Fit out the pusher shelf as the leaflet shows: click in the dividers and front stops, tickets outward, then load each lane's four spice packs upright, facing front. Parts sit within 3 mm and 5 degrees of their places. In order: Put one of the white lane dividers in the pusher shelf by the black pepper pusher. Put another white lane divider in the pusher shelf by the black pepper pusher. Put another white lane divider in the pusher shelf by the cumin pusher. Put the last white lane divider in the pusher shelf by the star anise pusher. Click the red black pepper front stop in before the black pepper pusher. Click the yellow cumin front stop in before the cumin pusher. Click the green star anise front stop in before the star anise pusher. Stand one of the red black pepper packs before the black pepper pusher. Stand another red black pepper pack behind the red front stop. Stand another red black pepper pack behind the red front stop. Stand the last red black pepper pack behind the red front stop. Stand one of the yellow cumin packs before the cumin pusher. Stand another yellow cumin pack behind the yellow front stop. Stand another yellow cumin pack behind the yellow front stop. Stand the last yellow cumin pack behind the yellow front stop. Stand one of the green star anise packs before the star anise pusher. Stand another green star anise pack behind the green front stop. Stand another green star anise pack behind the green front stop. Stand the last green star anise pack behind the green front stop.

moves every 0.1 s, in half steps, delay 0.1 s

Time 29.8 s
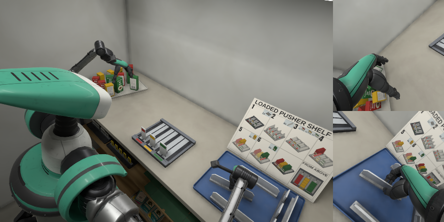C536 R581678369500600500550500587013t515533624i524562625m506561625r490540566l478539559e518630282 L443632508500600501423500436096t515512623i521394624m504394625r487393622l472396602e360637478

Rt500504500i500495500m500495500
Rt500505500i500495500m500495500
Rt500505500i500495500m500495500
Rt500505500i500495500m500495500
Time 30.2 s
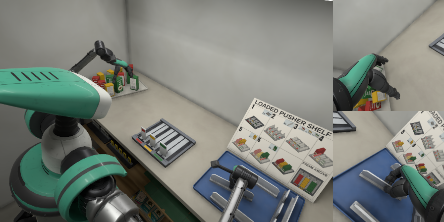C536 R581678369500600500550500587002t515538625i524556626m506555626r490540566l478539559e518630282 L443632508500600501423500436096t515512623i521394624m504394625r488393622l472396602e360637478

Rt500503499i500498499m500498499
Rt500508496i499497498m500497497r500500498l500501499
Rt501514494i498495497m500495496r500500497l501500497
Rm500494497l501501497
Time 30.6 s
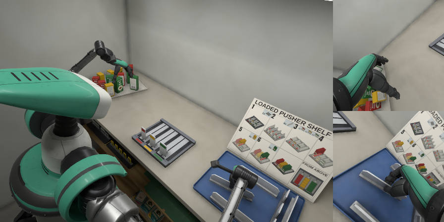C536 R581678369500600500550500587000t515539624i524554625m506554625r490540565l478539559e518630282 L443632508500600501423500436096t515512623i521394624m504394625r487393622l472396602e360637478

Rr500500497
Rt501512496i499494498m499494497r500500497l501501498
Rl500500498
Rr500500497l500500498
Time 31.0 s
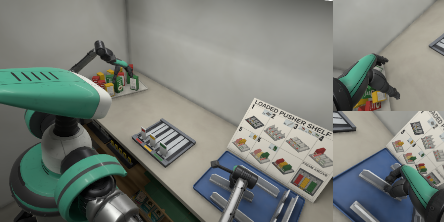C536 R581678369500600500550500587000t515540624i524554625m506554625r490540562l479540556e518630282 L443632508500600501423500436096t515512623i521394624m504394625r487393622l472396602e360637478

hold
Rr500501497l500501498
hold
R500496500
R500490500r500501498l500501498
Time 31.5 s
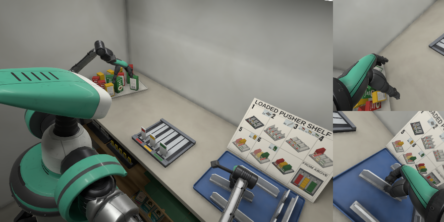C536 R581678369500600500550500586000t515540624i524554625m506554625r490541558l478541553e518630282 L443632508500600501423500436096t515512623i521394624m504394625r487393622l472396602e360637478

R498476501
R498458501
R500448500r500501499
R500448500
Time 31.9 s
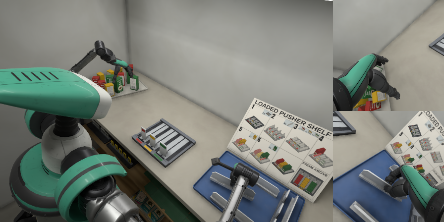C536 R581673369500600500550500586000t515540624i524554625m506554625r490542557l478542551e518629282 L443632508500600501423500436096t515512623i521394624m504394625r488393622l472396602e360637478

R500458500
R500468500
R500478500
R500486500
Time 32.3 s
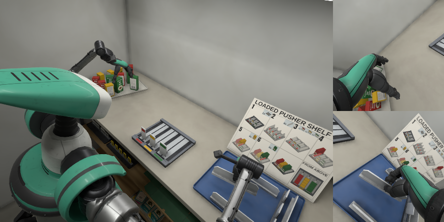C536 R581664369500600500550500586000t515540624i524554625m506554625r490542556l478542551e518628283 L443632508500600501423500436096t515512623i521394624m504394625r487393622l472396602e360637478

R500492500
hold
hold
hold
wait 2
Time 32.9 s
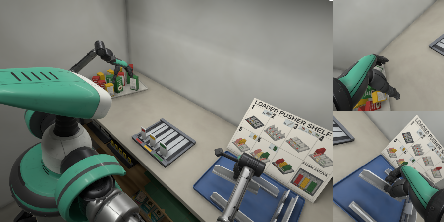C536 R581662369500600500550500586000t515540624i524554625m506554625r490542556l478542551e518628283 L443632508500600501423500436096t515512623i521394624m504394625r487393622l472396602e360637478

R483496520500492500500
R465492546498484501500
R449490568497476502500e521494532
R438488581497470502500e526492541
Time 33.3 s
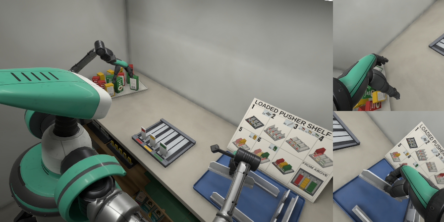C536 R576661375500600499543501590000t515540624i524554625m506554625r490542556l478542551e520628285 L443632507500600501423500436096t515512623i521394624m504394625r487393622l472396602e360637478

R433486585497468502500
R433488585495468504500
R433488585497468502500
R432488583497468502500
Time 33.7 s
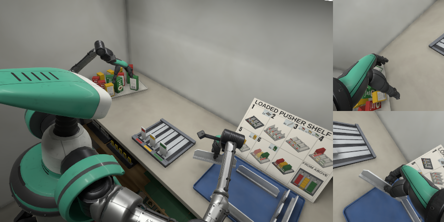C536 R562658394498600495520505598000t515540624i524554625m506554625r490542556l478542551e526627296 L443632508500600501423500436096t515512623i521394624m504394625r488393622l472396602e360637478

R431488581497468502500e523492570
R432486583497468502500e519488573
R429486583497470502500
R428488581496470501500
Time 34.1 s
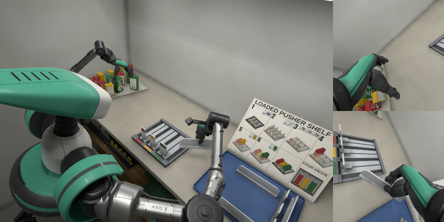C536 R547656412498600492496508600000t515540624i524554625m506554625r490542556l478542551e531625311 L443632507500600501423500436096t515512623i521394624m504394625r487393622l472396602e360637478

R428486581497468500500
R428488581496468501500
R427488579496470501500e494486592
R427488579497470500500e487482592
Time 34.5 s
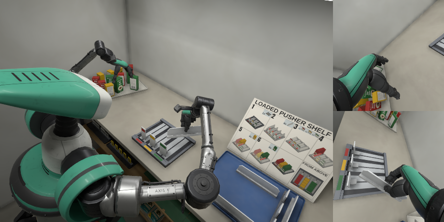C536 R531653429500599488473511596000t515540624i524554625m506554625r490542556l478542551e532625330 L443632507500600501423500436096t515512623i521394624m504394625r487393622l472396602e360637478

R427490577497470500500e479486593
R426492575497470500500e473490598
R425494576497468500500e463490595
R425498576497468500500
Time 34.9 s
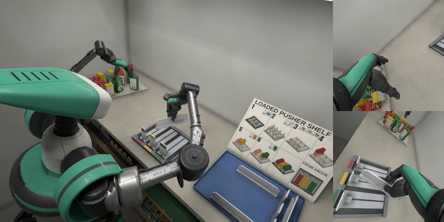C536 R515652446503599485452515586000t515540624i524554625m506554625r490542556l478542551e527621351 L443632508500600501423500436096t515512623i521394624m504394625r487393622l472396602e360637478

R426496575498470497500
R429502568498472497500
R439510558499476498500
R450522547499480498500e449492556
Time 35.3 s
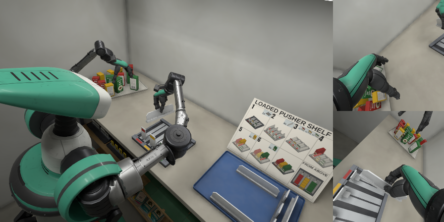C536 R500652462508598483434518573000t515540624i524554625m506554625r490542556l478542551e516620371 L443632508500600501423500436096t515512623i521394624m504394625r488393622l472396602e360637478

R469540528499488498500e470492530
R485552514500494500500e490506510
R495552504e503518500
R500544500
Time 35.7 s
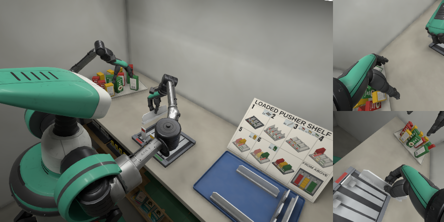C536 R494661467510598483428519567000t515540624i524554625m506554625r490542556l478542551e508619379 L443632508500600501423500436096t515512623i521394624m504394625r488393622l472396602e360637478

R502530499
R499516498
R499508498
hold
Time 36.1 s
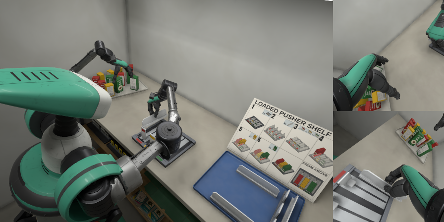C536 R494667467509598483428518567000t515540624i524554625m506554625r490542556l478542551e509623379 L443632508500600501423500436096t515512623i521394624m504394625r488393622l472396602e360637478

hold
hold
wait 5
R485508484
R473516468500500497500
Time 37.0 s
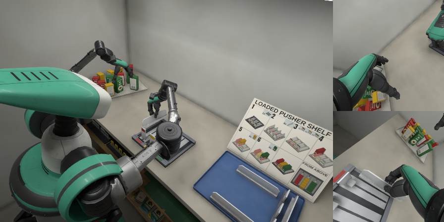C536 R493667467509598483428518567000t515540624i524554625m506554625r490542556l478542551e509623379 L443632508500600501423500436096t515512623i521394624m504394625r488393622l472396602e360637478

R470518463
R473516470
R482516483
R494514495t502512496i498493497m500495498r499501499
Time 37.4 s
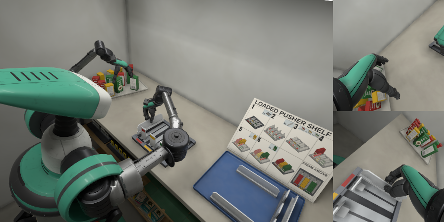C536 R488671460511598484428519567000t515540624i524554625m506554625r490542556l478542551e515625373 L443632507500600501423500436096t515512623i521394624m504394625r487393622l472396602e360637478

R500512500e500500500
R501510502e500498503
R502508503
R504508505
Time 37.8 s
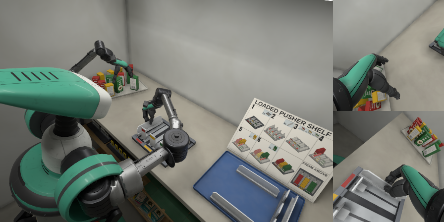C536 R488674460511598483428519567000t515540624i523554625m506554625r490543556l478542551e515625372 L443632508500600501423500436096t515512623i521394624m504394625r487393622l472396602e360637478

R502506503502500499500
R499506498503500498500
R494504499503500498500
R494502502503500500500
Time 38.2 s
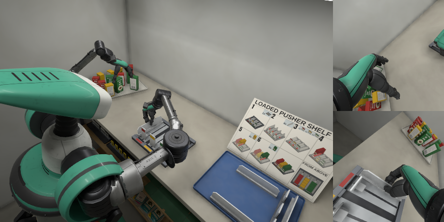C536 R488676461512598485428519567000t515540624i523554625m506554625r490543556l478542551e516626372 L443632508500600501423500436096t515512623i521394624m504394625r487393622l472396602e360637478

R499500498509500508500
R507500492518500517500
R512502486521500522500
R512502486520500520500
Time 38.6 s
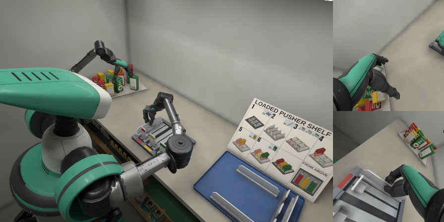C536 R488676461504600494427507568000t515540624i523554625m506554625r490543556l478542551e518629368 L443632508500600500423500436096t515512623i521394624m504394625r487393622l472396602e360638478

R508502491512500513500
R502502496508500507500
R500502500502500503500
hold
